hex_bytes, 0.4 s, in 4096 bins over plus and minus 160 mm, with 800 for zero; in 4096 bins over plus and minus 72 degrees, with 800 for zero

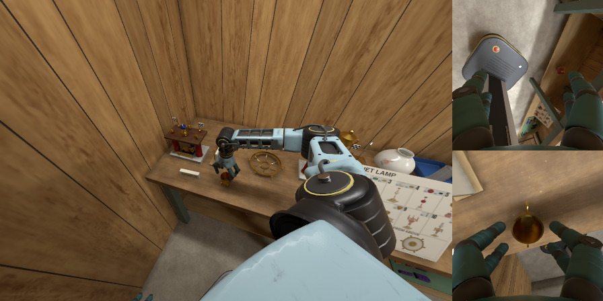R 0 595 441, 0 100 0, 80 0 -60, 61, tips 19 -39 131, 19 39 131, -19 39 131, -19 -39 131. L -253 666 -56, 21 92 33, 4 -35 94, 112, tips 19 66 131, 19 -66 131, -19 -66 131, -19 66 131. Base. Head -42 45. Camera 1453, 0 71 71, 100 0 0

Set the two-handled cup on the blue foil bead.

8087FC95D7FE7FD7F1732800800800800800800800800800800800800800800800800800800000800800800800800800800800800800800800800800800800800
